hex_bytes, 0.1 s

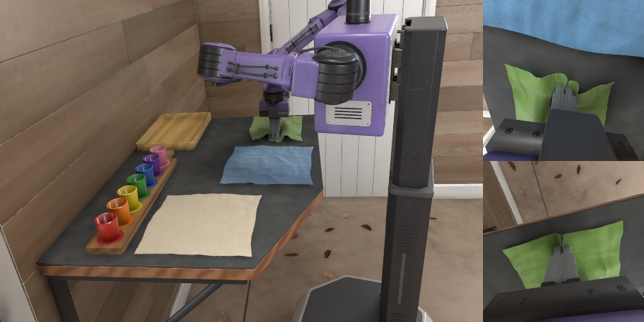R 93 527 1495, 0 100 0, 98 0 -18, 3. L 73 527 1317, -1 100 0, -98 -1 18, 2. Base. Camera 540, -3 42 91, 100 8 0

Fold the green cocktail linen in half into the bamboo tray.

8058067C7800800800F748008017C6800800800F7D800800800
